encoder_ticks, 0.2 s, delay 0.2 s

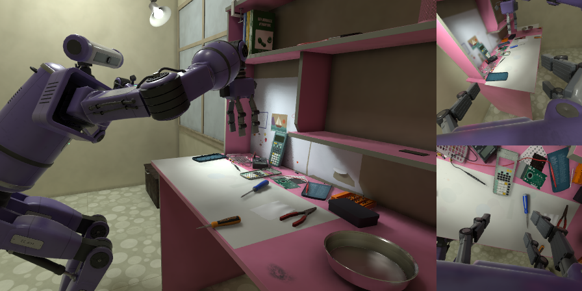R joints 103 91 -37 97 -87 109 29, 618 -362 197, 11 -4 -99, 6 -100 4, 84. L joints 36 61 49 141 -65 75 -12, 433 167 248, 40 -84 -36, -91 -41 -5, 128. Torso joints 219. Camera 148 -1121 328, 44 87 -21, 89 -45 2
3222,3085,1630,3148,1063,3285,2383,84,2461,2739,2609,3654,1309,2901,1912,128,219

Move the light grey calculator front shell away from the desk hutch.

3253,2992,1514,3042,1044,3249,2380,84,2460,2737,2609,3655,1309,2901,1910,128,220
